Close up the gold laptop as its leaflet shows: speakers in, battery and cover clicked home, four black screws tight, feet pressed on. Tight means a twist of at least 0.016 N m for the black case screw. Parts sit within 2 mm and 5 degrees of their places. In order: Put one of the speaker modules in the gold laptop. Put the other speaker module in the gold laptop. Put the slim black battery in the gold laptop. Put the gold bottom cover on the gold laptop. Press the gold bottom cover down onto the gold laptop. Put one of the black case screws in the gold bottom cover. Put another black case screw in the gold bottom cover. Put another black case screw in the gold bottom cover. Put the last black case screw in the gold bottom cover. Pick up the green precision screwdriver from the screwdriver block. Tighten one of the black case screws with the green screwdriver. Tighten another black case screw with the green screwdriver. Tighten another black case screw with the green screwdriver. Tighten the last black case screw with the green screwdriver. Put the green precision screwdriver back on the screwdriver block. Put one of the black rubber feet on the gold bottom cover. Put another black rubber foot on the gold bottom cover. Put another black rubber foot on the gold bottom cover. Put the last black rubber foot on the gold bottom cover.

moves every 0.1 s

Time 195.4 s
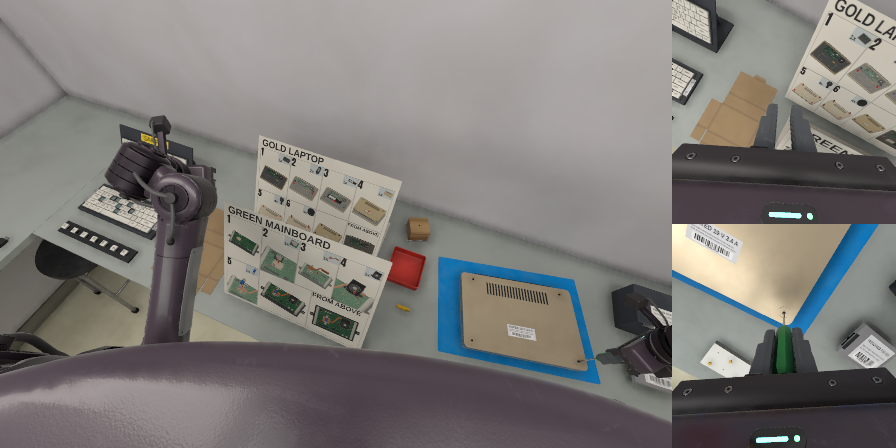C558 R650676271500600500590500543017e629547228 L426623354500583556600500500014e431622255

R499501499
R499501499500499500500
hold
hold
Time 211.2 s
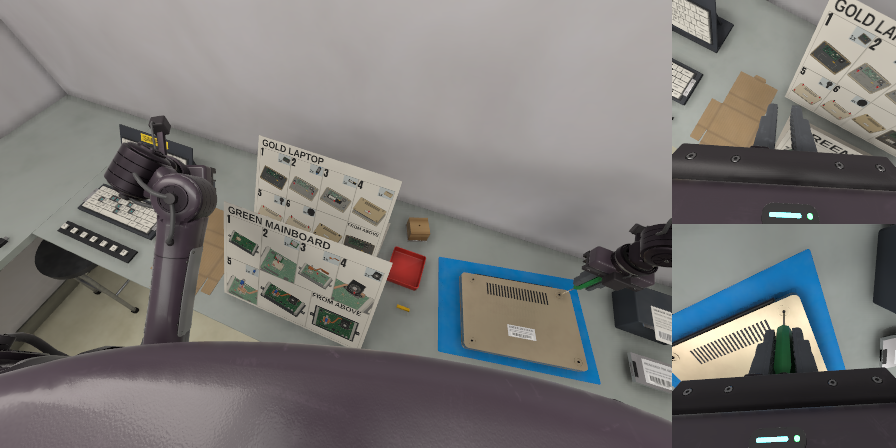C558 R656675313500600500592500461018e621575255 L426623354500583556600500500014e431622255

R499499499500444500500
R498499499500450500500
R498500499500460500500
R498501499500477500500
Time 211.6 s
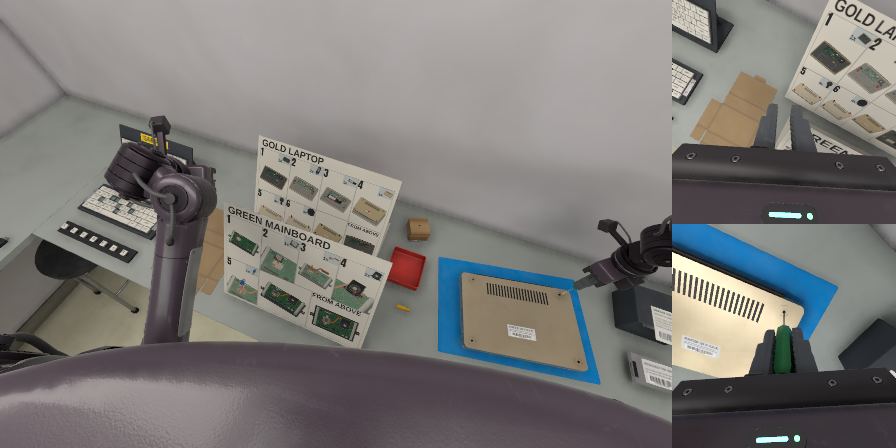C558 R656675313500600500594500534018e621573256 L426623353500583556600500500014e431622255

R498502499
hold
hold
hold
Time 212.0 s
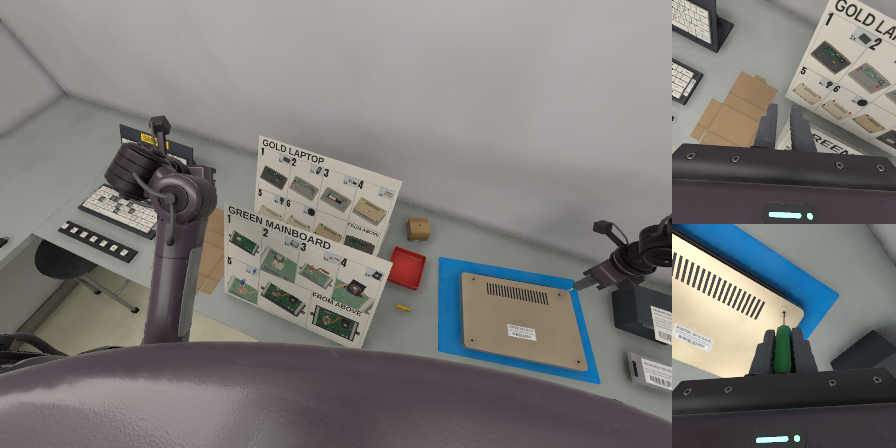C558 R656676313500600500591500540018e621573257 L426623354500583556600500500014e432622255

hold
R499501498500517500500
R499501498500535500500
R499501498500547500500
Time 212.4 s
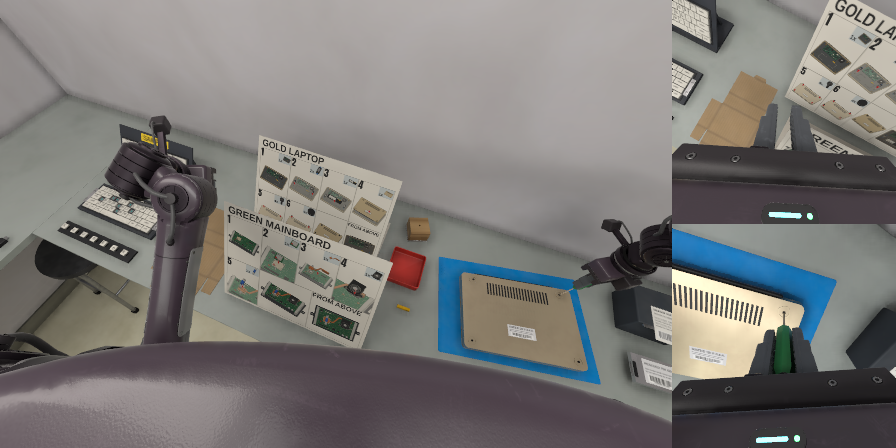C558 R656676313500600500600500507018e621574257 L426623354500583556600500500014e431622255

R498501498500555500500
R498501498500559500500
R498501498500560500500
R498501498500559500500
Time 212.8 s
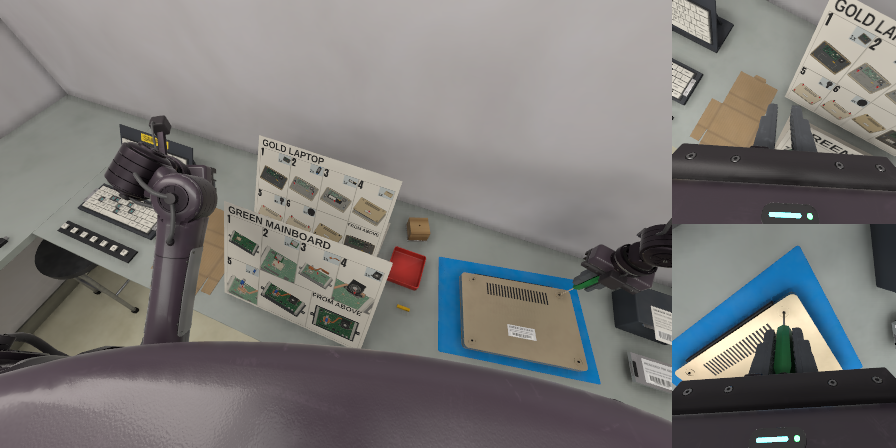C558 R656676313500600500569500427018e620576256 L426623354500583556600500500014e431622255

R498501499500559500500
R499501499500559500500
R499501498500560500500
R499501498500560500500
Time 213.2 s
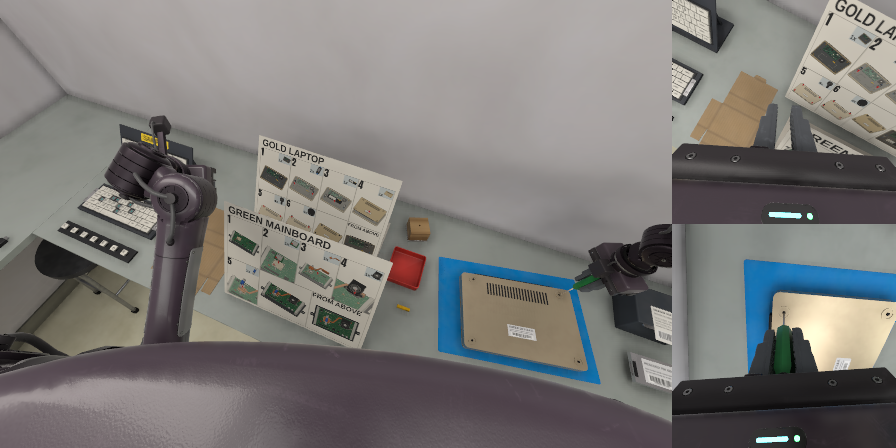C558 R656676313500600500486500401018e619579255 L426623354500583556600500500014e431622255

R498501498500559500500
R498501498500559500500
R498501498500560500500
R498501498500560500500
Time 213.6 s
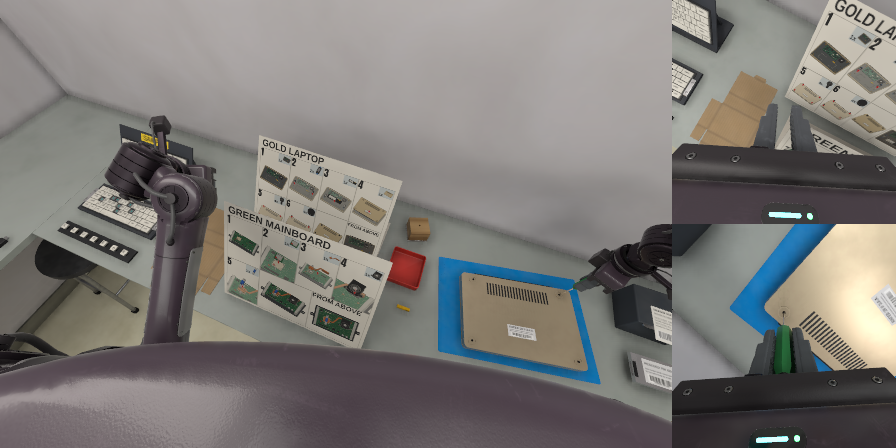C558 R656676313500600500414500449018e618581255 L426623354500583556600500500014e431622255

R498501498500559500500
R499501498500559500500
R499501498500559500500e493511502
R498501498500560500500
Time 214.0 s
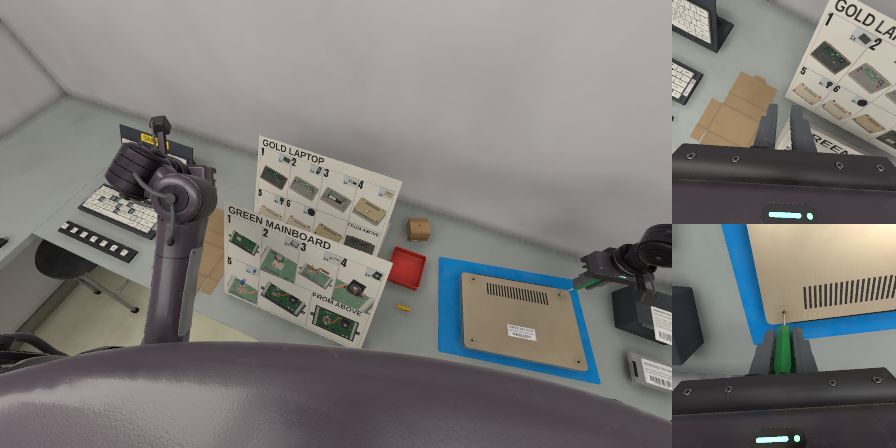C558 R656676313500600500406500535018e616585254 L426623354500583556600500500014e431622255

R498501498500560500500
R499501498500559500500
R499500498500555500500
R498498498500535500500
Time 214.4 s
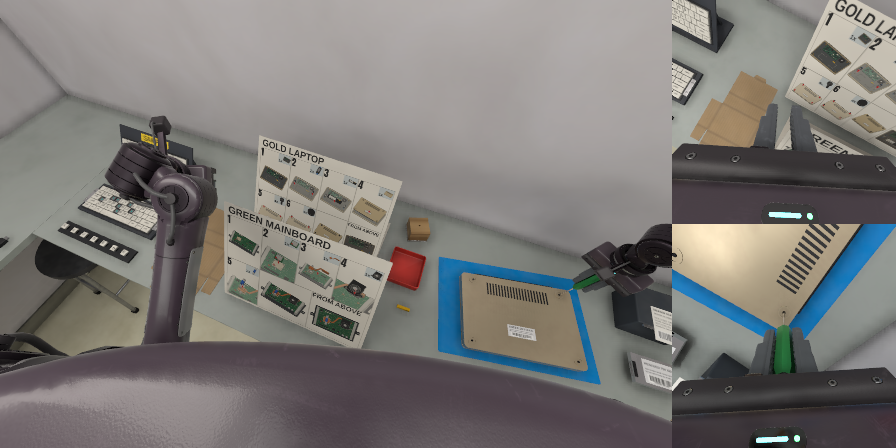C558 R656676313500600500461500592018e614588254 L426623354500583556600500500014e432622255

R498496498501509500500
R499496498501477500500
R499496498500453500500
R498497499500444500500
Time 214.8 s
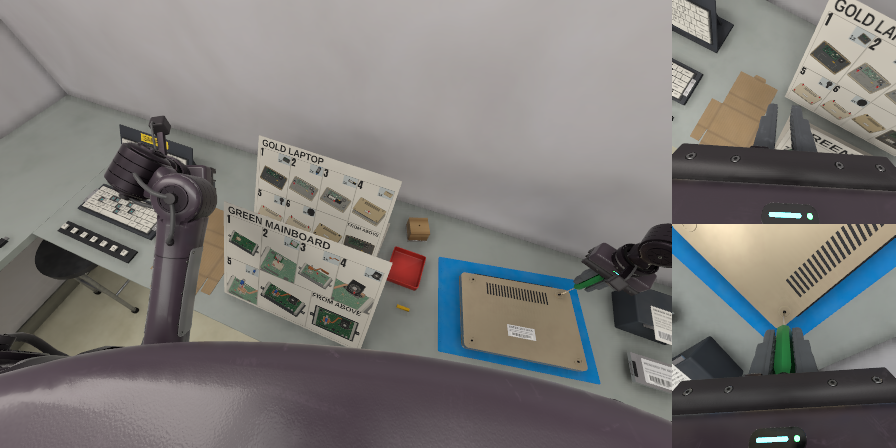C558 R656675313500600500426500567018e615587253 L426623354500583556600500500014e431622255

R498499499500443500500
R499499499500443500500
R499499498500442500500
R499498498500442499500
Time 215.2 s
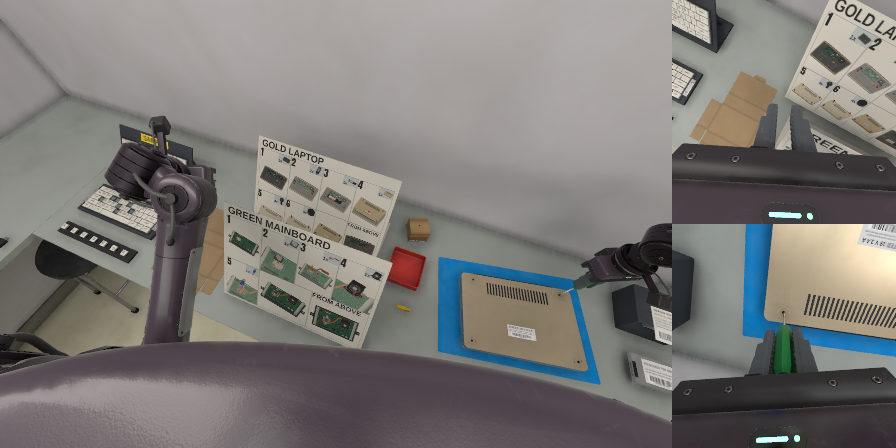C558 R656675312500600500401500484018e617584254 L426623354500583556600500500014e431622255

R499498498500442499500
R498498499500442500500
R499498500500443500500
R499498499501442500500
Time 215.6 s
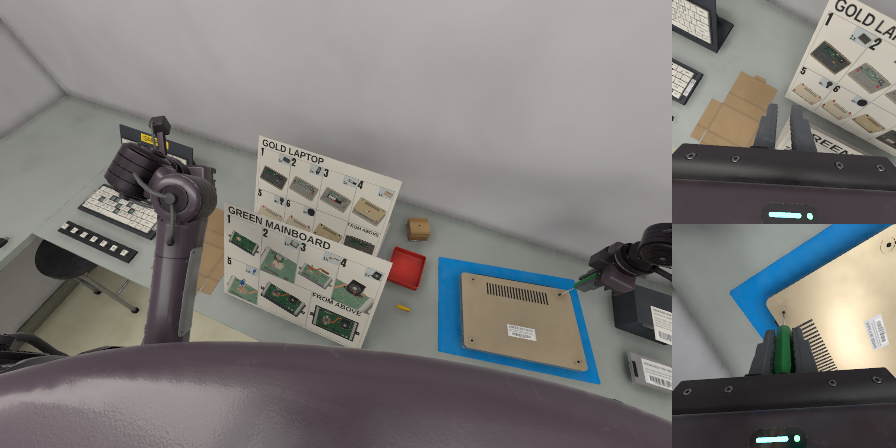C558 R656675313500600500450500413018e618581254 L426623354500583556600500500014e431622255

R498499499501442500500
R499499499500442500500
R499498499500442500500
R498498499500442500500
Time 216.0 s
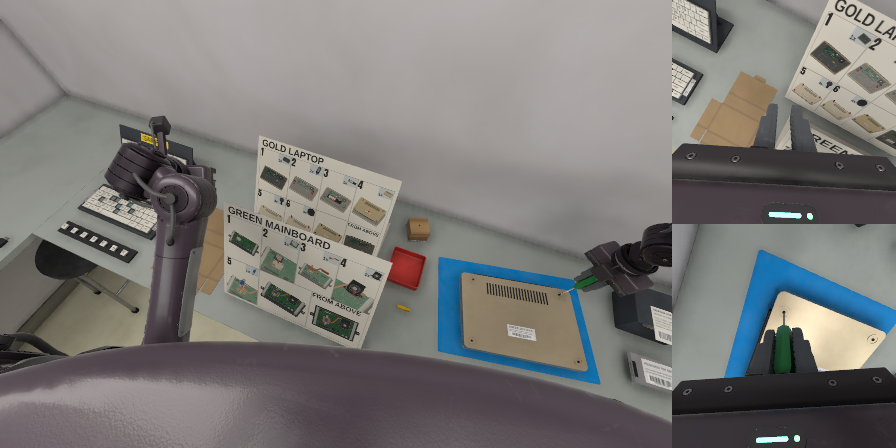C558 R656675313500600500537500407018e619578255 L426623354500583556600500500014e431622255

R498499499500442500500
R499498499500442500500
R499498498501443500500
R498499498501442500500
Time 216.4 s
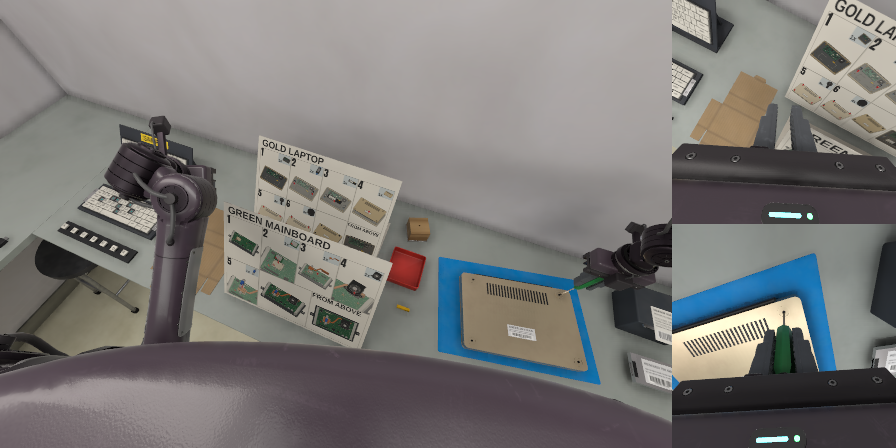C558 R656675313500600500596500471018e620575255 L426623353500583556600500500014e431622255

R498499498500443500500
R499499499500450500500
R499500500500460500500
R498501499500477500500
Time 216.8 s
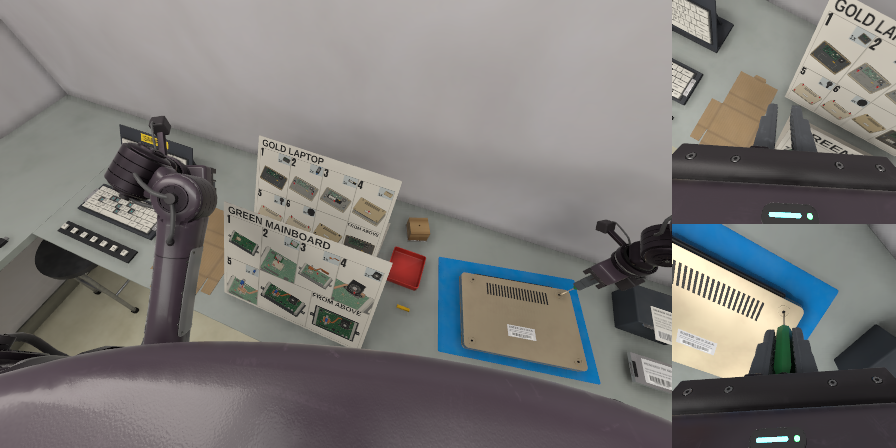C558 R656675313500600500592500538018e621573256 L426623354500583556600500500014e431622255

R498502499
hold
hold
hold
R498501498500517500500
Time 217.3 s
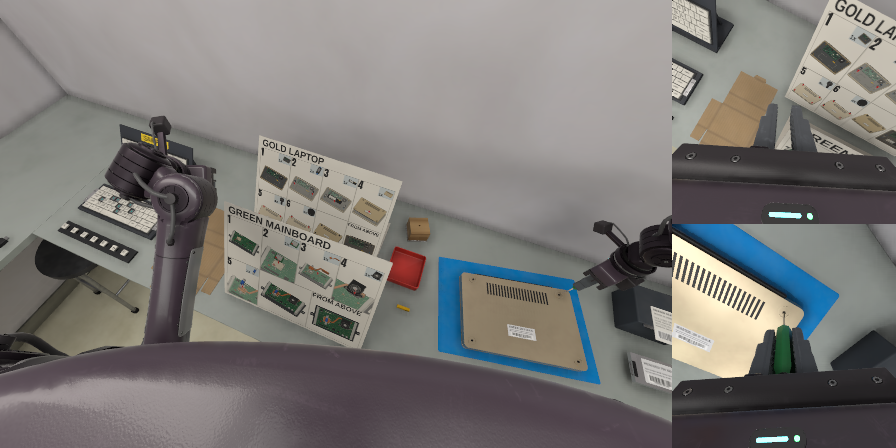C558 R656676313500600500591500541018e621574257 L426623354500583556600500500014e432622255

R498501498500535500500
R498501498500547500500
R499501498500555500500
R499501498500559500500
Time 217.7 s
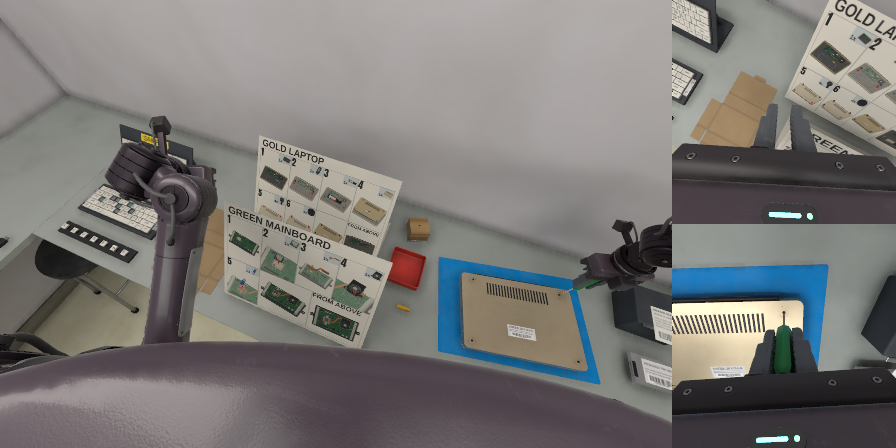C558 R656676313500600500597500476018e620575256 L426623354500583556600500500014e432622255

R498501499500560500500
R498501499500559499500
R499501498500559500500
R499501498500560500500
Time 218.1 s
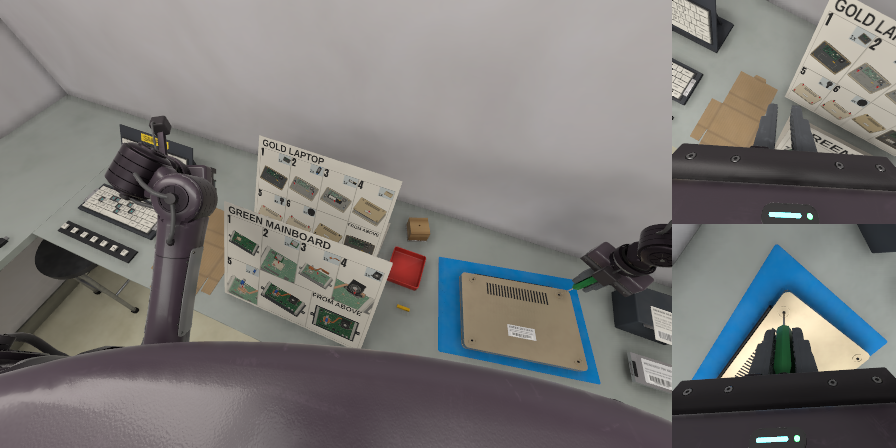C558 R656676313500600500541500409018e619578256 L426623354500583556600500500014e432622255

R499501498500559500500
R498501498500559500500
R498501498500560500500
R498501498500560500500
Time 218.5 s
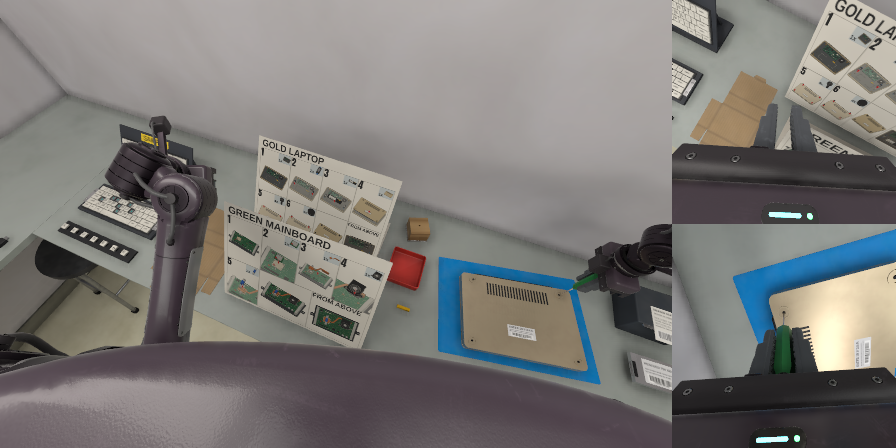C558 R656676313500600500454500411018e618581255 L426623354500583556600500500014e432622255

R499501498500559500500
R498501498500559500500
R498501498500559500500
R498501498500559500500
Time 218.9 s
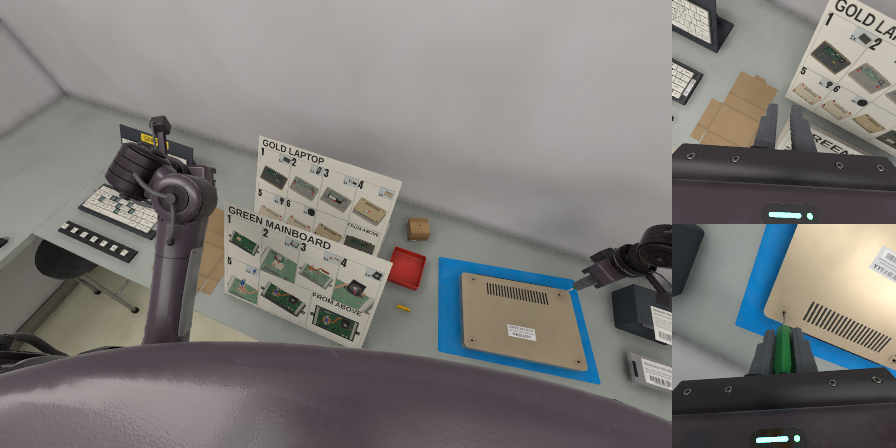C558 R656676313500600500402500480018e617584254 L426623354500583556600500500014e432622255

R498501498500559500500
R498501498500559500500
R499501498500560500500
R499501499500560500500e493511502
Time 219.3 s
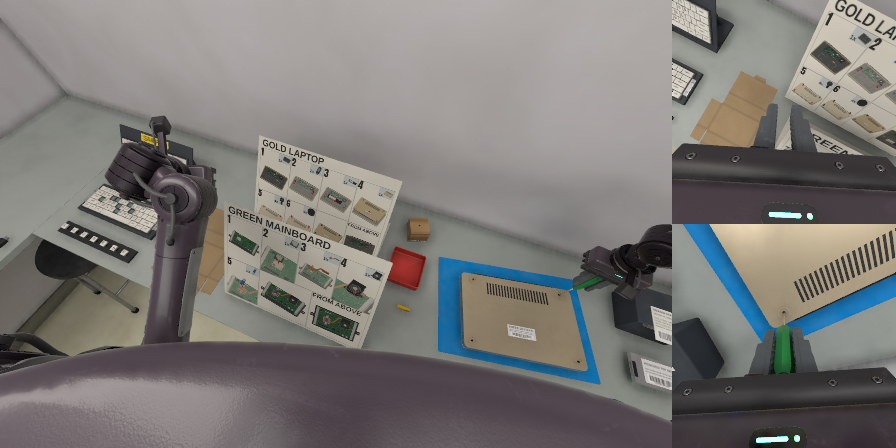C558 R656676313500600500423500564018e616586254 L426623354500583556600500500014e432622255

R499500498500555500500
R499498498501534500500
R499496498501509500500
R498495498500478500500
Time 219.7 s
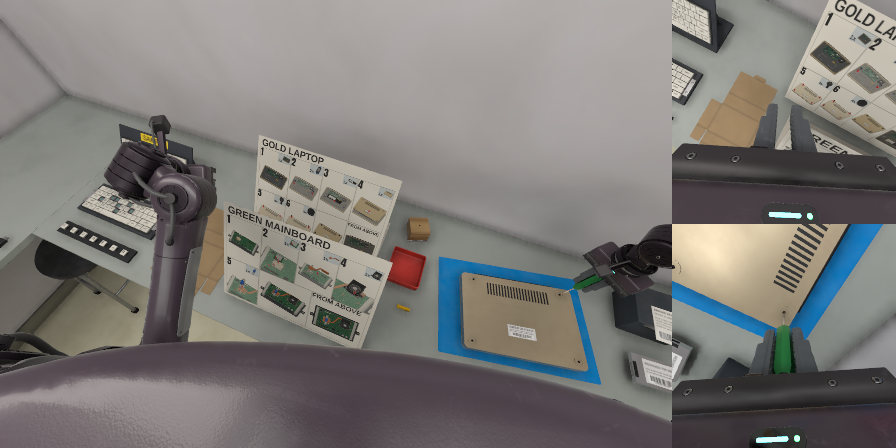C558 R656675313500600500464500593018e614589253 L426623354500583556600500500014e431622255

R498496499500453500500
R499498499500444500500
R499499498500443499500
R499498499500442499500
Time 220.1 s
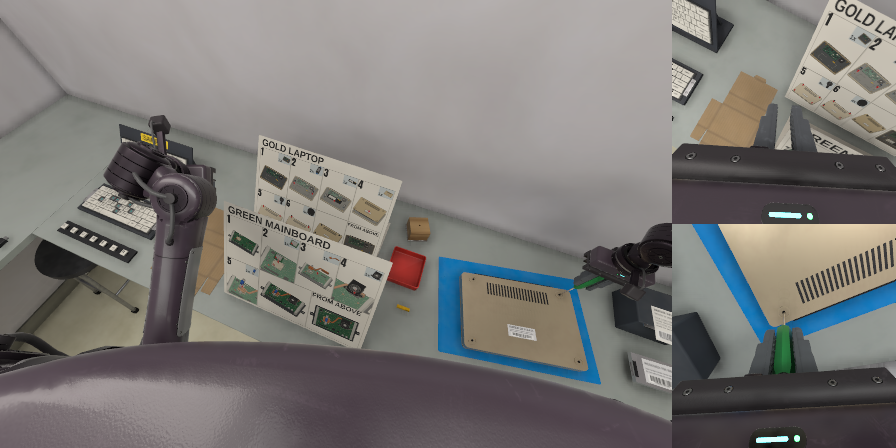C558 R656675313500600500408500539018e616586253 L426623354500583556600500500014e431622255

R499499498500442500500
R499499499500442500500
R499498499500442500500
R498498499500442500500
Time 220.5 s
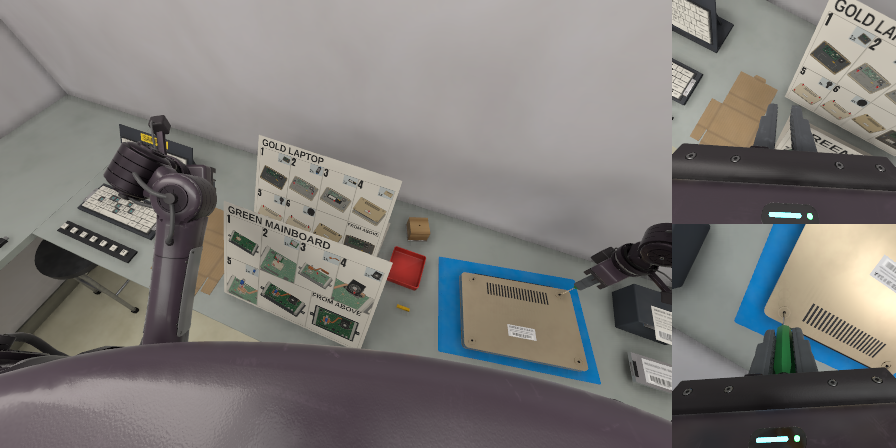C558 R656675313500600500412500452018e617583254 L426623354500583556600500500014e431622255

R498498499500442500500
R499498499500442500500
R499498499501442500500
R499499498501442500500
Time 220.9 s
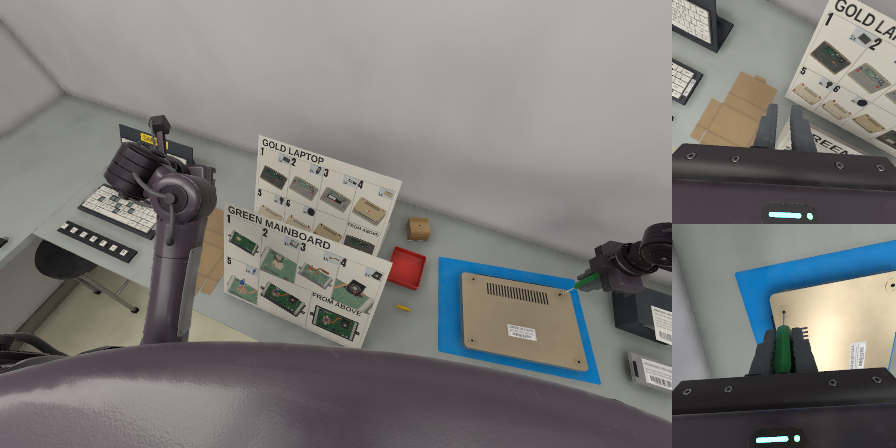C558 R656675313500600500482500402018e619580254 L426623353500583556600500500014e431622255

R498499498500443500500
R498499499500443500500
R499498499500442500500
R499498499501442500500
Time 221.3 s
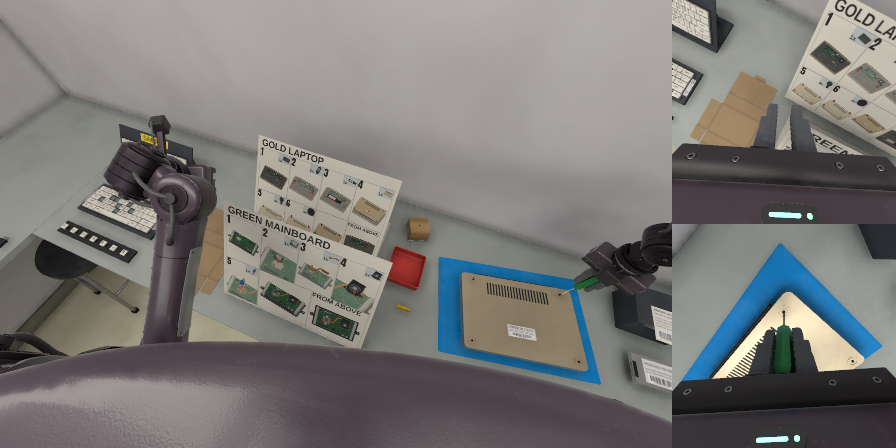C558 R656675313500600500565500424018e620577255 L426623354500583556600500500014e431622255

R498498499501442500500
R498498499500442500500
R499499498500443499500
R499500498500450500500
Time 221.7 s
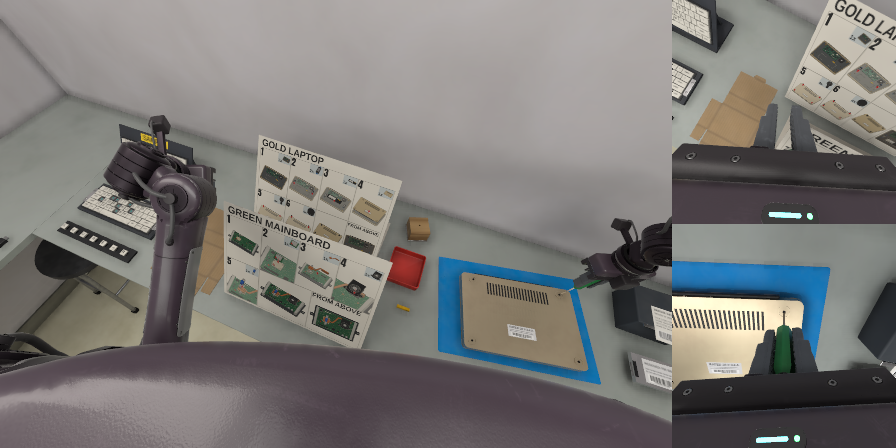C558 R656675313500600500600500503018e621574255 L426623354500583556600500500014e431622255

R498500499500460500500
R498501499500477500500
R498502499
hold
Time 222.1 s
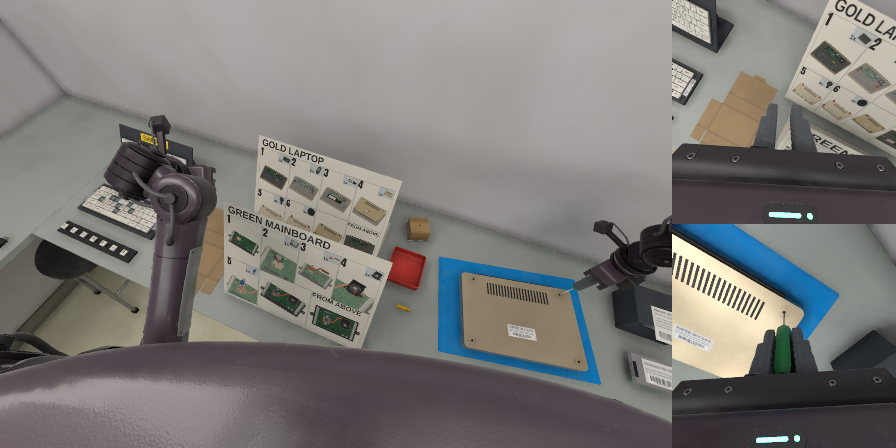C558 R656676313500600500591500540018e621574256 L426623354500583556600500500014e431622255

R498500498500500500500
hold
hold
R499501499500517500500
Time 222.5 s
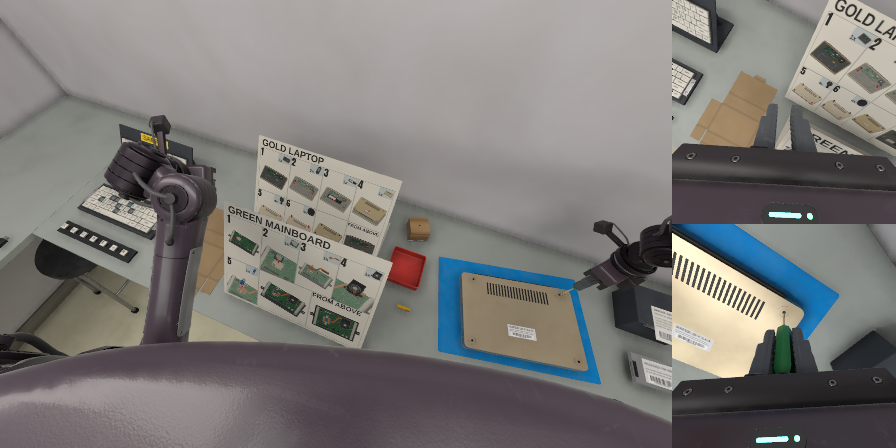C558 R656676313500600500591500541018e621574256 L426623354500583556600500500014e431622255

R499501499500535500500
R498501498500548500500
R498501498500555500500
R498501498500558500500
